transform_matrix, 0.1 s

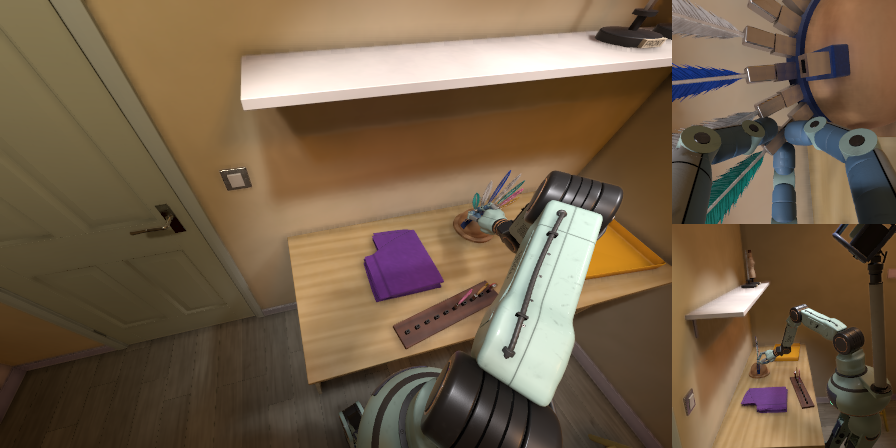R 440 -597 125, 80 -35 -48, -19 62 -76, 9, tips 0 -14 145, 8 5 143, -11 7 145. Base. Camera 42 180 834, 60 -26 -76, -40 -92 0
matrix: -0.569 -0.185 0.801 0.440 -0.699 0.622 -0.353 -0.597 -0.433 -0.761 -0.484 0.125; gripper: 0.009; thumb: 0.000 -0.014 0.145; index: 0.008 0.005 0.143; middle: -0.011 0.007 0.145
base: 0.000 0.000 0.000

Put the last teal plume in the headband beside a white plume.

matrix: -0.571 -0.206 0.795 0.440 -0.705 0.620 -0.346 -0.599 -0.421 -0.758 -0.499 0.120; gripper: 0.000; thumb: 0.000 -0.011 0.144; middle: -0.009 0.003 0.143
